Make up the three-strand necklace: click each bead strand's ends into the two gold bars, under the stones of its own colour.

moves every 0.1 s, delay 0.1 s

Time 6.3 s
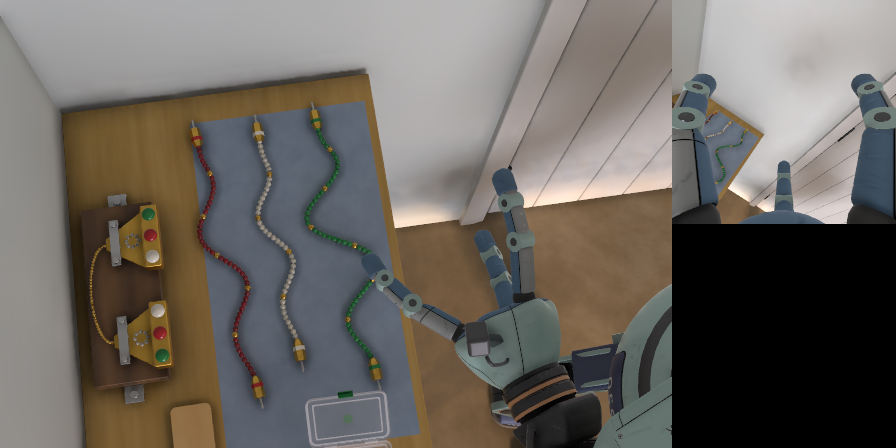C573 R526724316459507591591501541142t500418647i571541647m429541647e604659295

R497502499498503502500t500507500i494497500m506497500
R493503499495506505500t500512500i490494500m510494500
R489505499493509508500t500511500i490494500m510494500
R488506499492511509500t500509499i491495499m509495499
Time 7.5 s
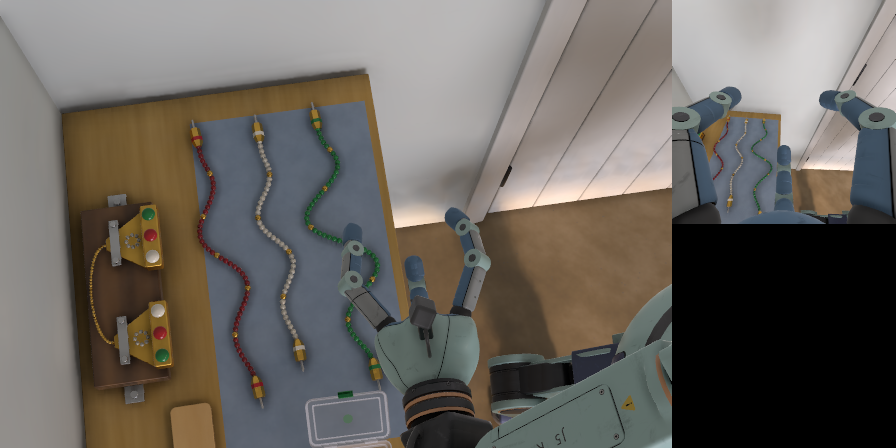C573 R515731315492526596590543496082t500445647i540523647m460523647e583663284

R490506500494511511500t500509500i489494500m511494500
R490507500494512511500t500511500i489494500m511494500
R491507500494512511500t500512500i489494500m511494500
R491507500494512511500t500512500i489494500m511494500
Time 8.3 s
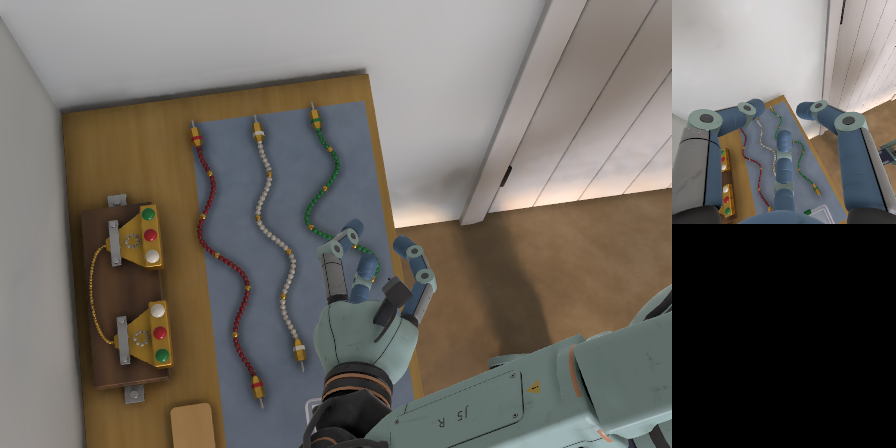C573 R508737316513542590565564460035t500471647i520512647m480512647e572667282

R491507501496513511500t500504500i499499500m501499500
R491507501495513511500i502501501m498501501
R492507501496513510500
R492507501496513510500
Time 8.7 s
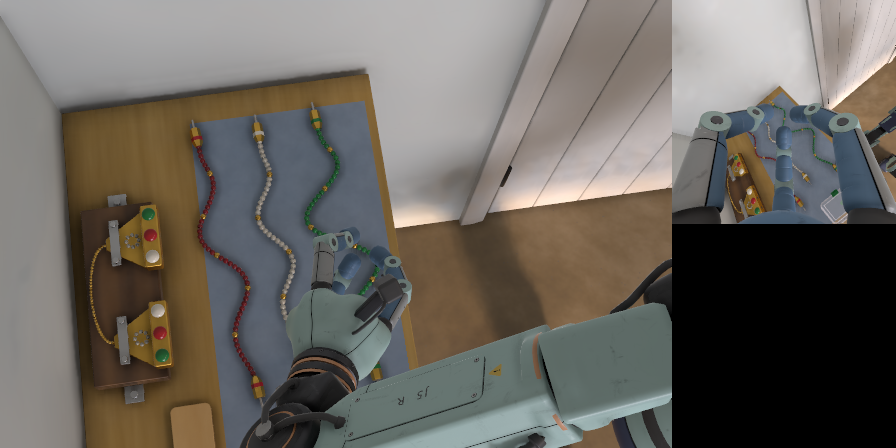C573 R504741316523552582542571443024t500479647i517509646m483509646e565671282

R491508501496513510500i501501500
R491508501496514510500
R492508501497514510500
R492508501497514510500
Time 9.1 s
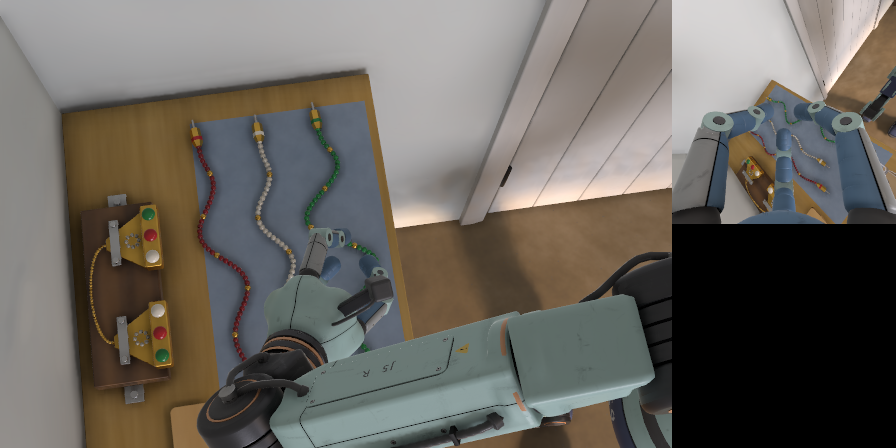C573 R500745316531561573517572433026t500479647i518510647m482510647e560673283

R492508501497514509500
R492508501497514509500
R492508501497514509500
R492508501497514509500
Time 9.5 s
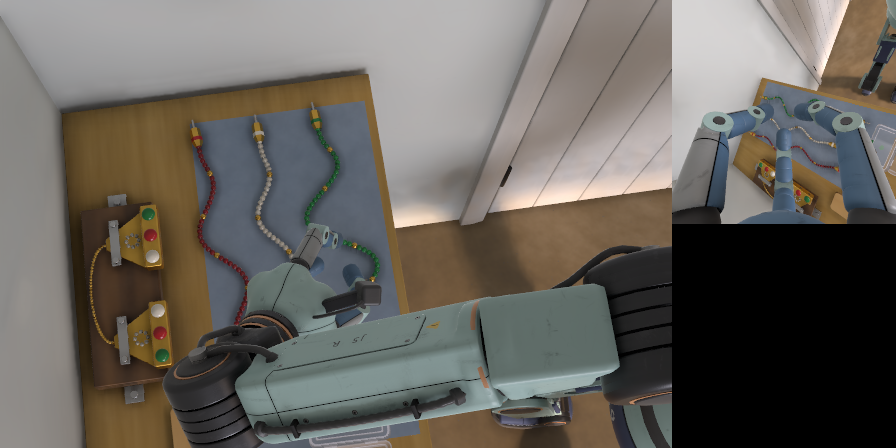C573 R497749317536569563492569429026t500479647i518510647m482510647e556676285

R492509501497515508500
R492509502497515508500
R492509502497515508500
R492509501497516507500
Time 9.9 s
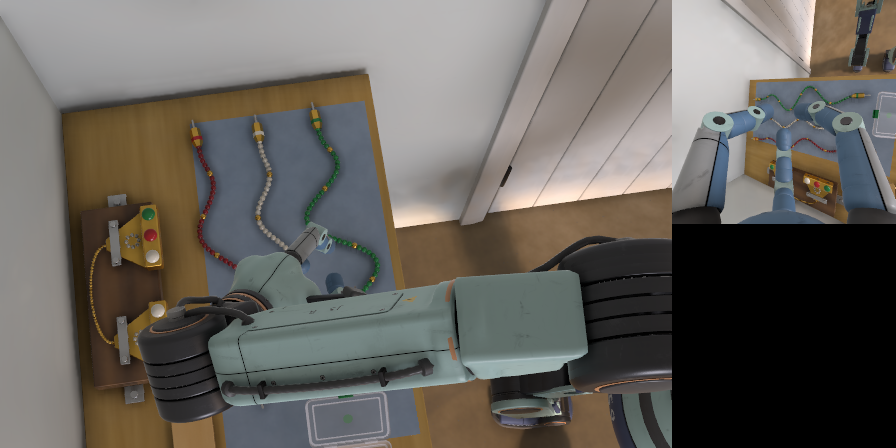C573 R494753317540576551467564430026t500479647i518510647m482510647e552679288

R492509501498516507500
R492509502498516507500
R493509502497516506500
R493509501497515505500
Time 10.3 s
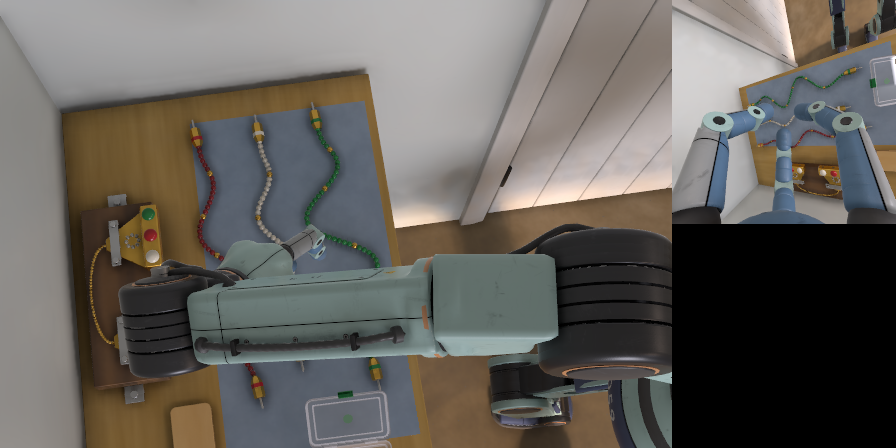C573 R490757317543582538445557439026t500479647i518510647m482510647e547683291

R492510501498516505500
R492510501498517505500
R493510502497516505500
R493510502497516504500
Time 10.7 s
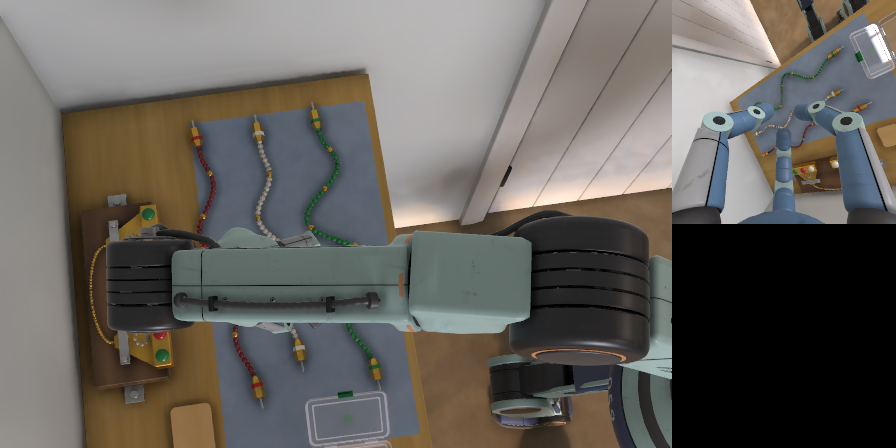C573 R487762317544587524427550453026t500479647i518510647m482510647e544686294

R493510501497517504500
R493510501498517503500
R493511501498517502500
R493510501497515502500
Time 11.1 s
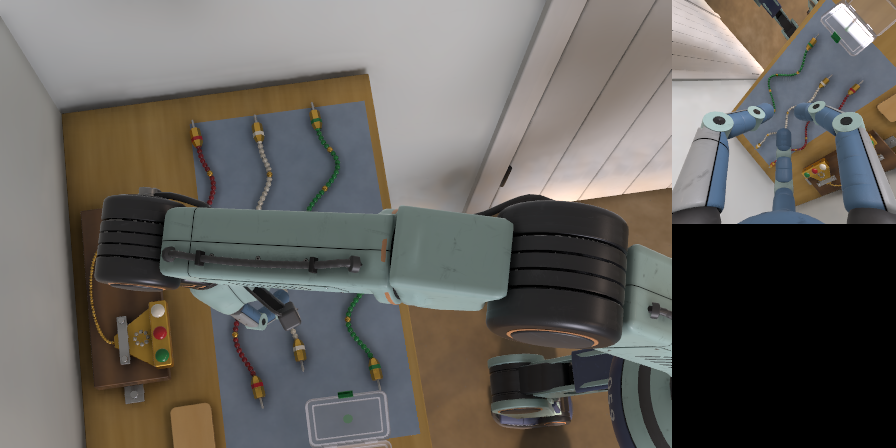C573 R484766317544590509415544472026t500479647i518510647m482510647e540691298

R496506501498509502500
hold
R501500500500501500500
R500500499
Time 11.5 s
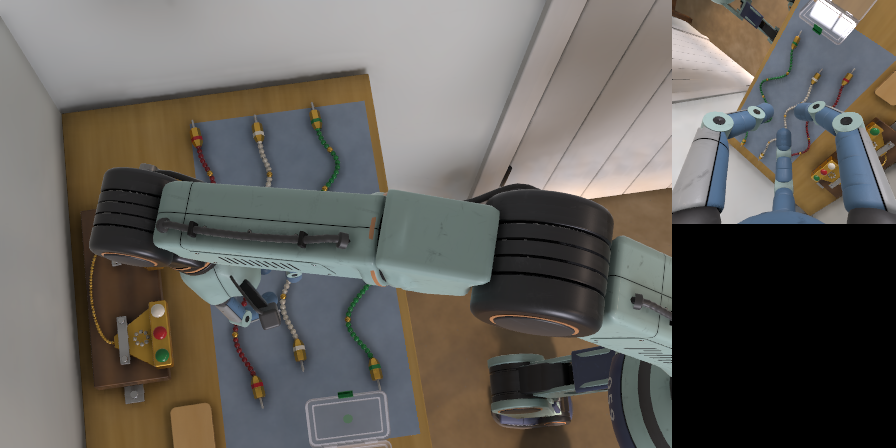C573 R483769317542591503411542481026t500479647i518510647m482510647e540691300

hold
R499501500500501500500
R497505501499507501500
R495509501497513501500
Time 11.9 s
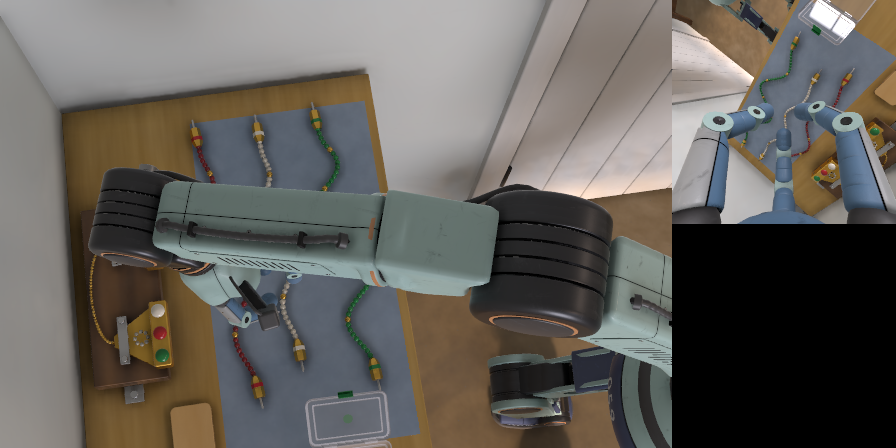C573 R482769317543590502411542482026t500479647i518510647m482510647e539692300

R494511501497516500500
R493512501497518500500
R493511501497518500500
R494512501496517499500
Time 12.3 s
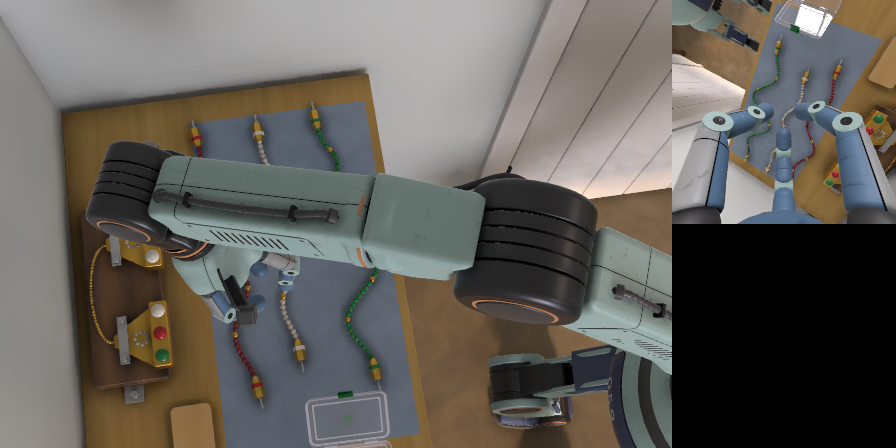C573 R480773317541591489409541501026t500479647i518510647m482510647e537696304

R494512501496516499500
R494512501497517498500
R494512500497517497500
R494512500496517497500
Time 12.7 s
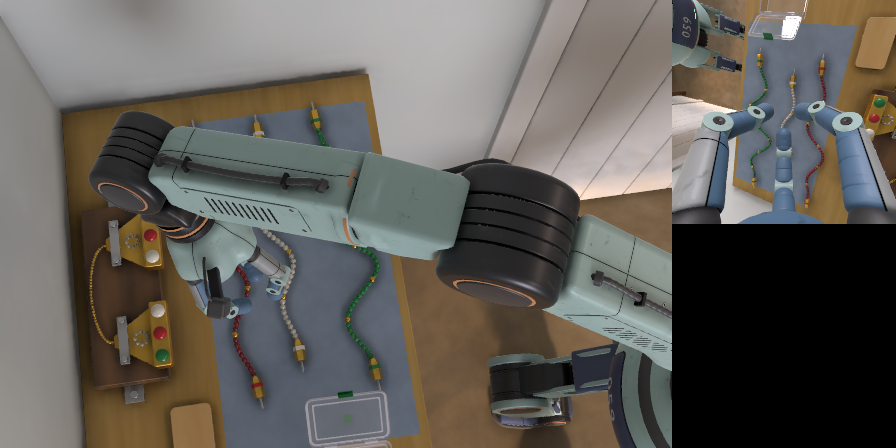C573 R477779317538588472414544525026t500479647i518510647m482510647e534702310

R495512500495516497500
R495512500495516497500
R495513500496516496500
R495513500496517495500
